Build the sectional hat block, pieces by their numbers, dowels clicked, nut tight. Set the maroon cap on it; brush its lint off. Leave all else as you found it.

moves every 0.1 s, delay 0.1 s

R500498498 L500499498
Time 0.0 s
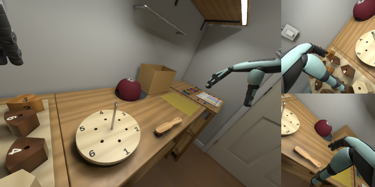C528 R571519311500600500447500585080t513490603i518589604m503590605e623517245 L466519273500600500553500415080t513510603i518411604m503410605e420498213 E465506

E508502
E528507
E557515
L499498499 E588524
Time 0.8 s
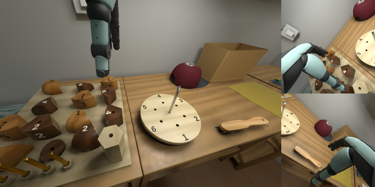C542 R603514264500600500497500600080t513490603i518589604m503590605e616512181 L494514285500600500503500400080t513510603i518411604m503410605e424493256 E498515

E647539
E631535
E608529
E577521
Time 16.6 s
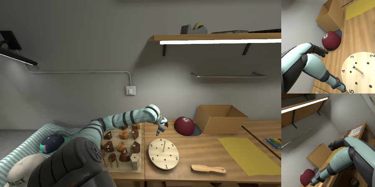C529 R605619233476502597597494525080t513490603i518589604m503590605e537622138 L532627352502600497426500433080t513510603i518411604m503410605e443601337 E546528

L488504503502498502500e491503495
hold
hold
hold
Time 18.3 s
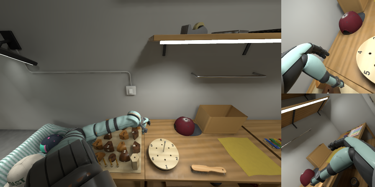C529 R605619233476502597597494525080t513490603i518589604m503590605e538622138 L506640367511599504450510414071t513503605i518419606m503417605e421604323 E546528

L447526518505481494500t500497500i500501500m500502500
L446526517505481494500t500490500i500506500m500505500
L446526517506481494500t500508499i500495499m500499500
L449526519506481495500m500499500
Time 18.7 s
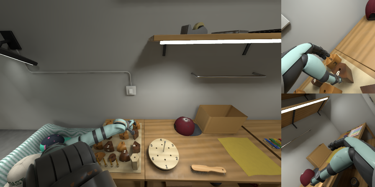C529 R605619233476502597597494525080t513490603i518589604m503590605e538622138 L482651376519597515478519404058t513494605i518424606m504421605e409608306 E546528

L453525519505482496500
L466523515504487497500
L481520509503492498500
L493512504t500501500
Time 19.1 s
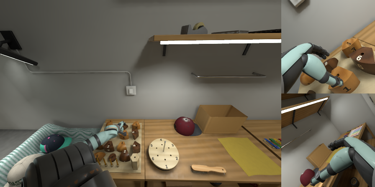C529 R605619233476502597597494525080t513490603i518589604m503590605e538622138 L464662384521594526500526404068t513501605i518420605m504419605e409614294 E546528

hold
L501499500
hold
L501500500
L502506499
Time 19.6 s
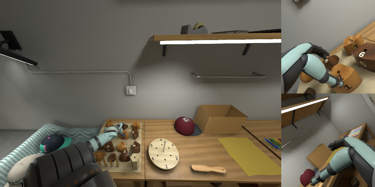C529 R605619233476502597597494525080t513490603i518589604m503590605e538622138 L463664385520594527502527404069t513502605i518420605m504419605e410616292 E546528

L503514499500499501500
L503520499
L502521499
L501516500
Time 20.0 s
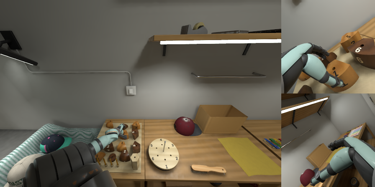C529 R605619233476502597597494524080t513490603i518589604m503590605e538622138 L463671384519594527503527404069t513502605i518420605m504419605e414620291 E546528

L500511500
hold
L501500500
L501499500
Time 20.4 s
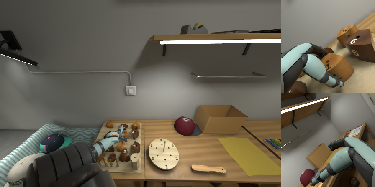C529 R605619233476502597597494524080t513490603i518589604m503590605e538622138 L463676384519594527503527404069t513502605i518420605m504419605e416622290 E546528

Lt500496500i500505500m500505500
hold
Lt500496500i500505500m500505500
Lt500496500i500505500m500505500
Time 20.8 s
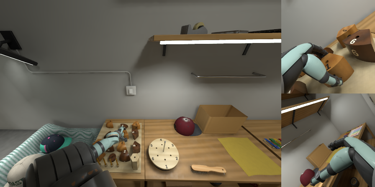C529 R605619233476502597597494524080t513490603i518589604m503590605e538622138 L463676384519594527503527404062t513499605i518424605m504423605e416622290 E546528

Li500505500m500505500
Lt500496500i500505500m500505500
Li500501500m500505500
Lt499500500i500501500m500501500
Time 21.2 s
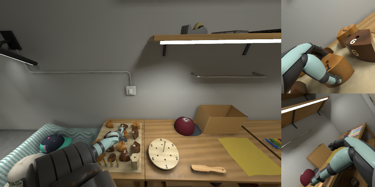C529 R605619233476502597597494524080t513490603i518589604m503590605e538622138 L463676384519594527503527404055t513496605i518428605m504428605e416622290 E546528

Lt500494500i500505500m500501500
Lt500487500i500509500m500503500
Lt501482499i500511499m500505499
hold
